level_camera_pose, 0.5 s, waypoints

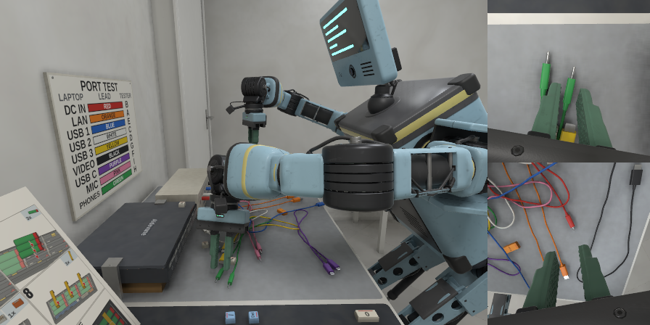R 29 191 985, -3 100 -1, -34 0 94, 23. L -62 369 537, -9 94 -34, -97 1 25, 19. Base. Camera 398, -1 25 97, 100 3 0
R507548496497600499466500594023 L485592384491594466403501525019 B500500500

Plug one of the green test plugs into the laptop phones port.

L484596383491594466403500526019
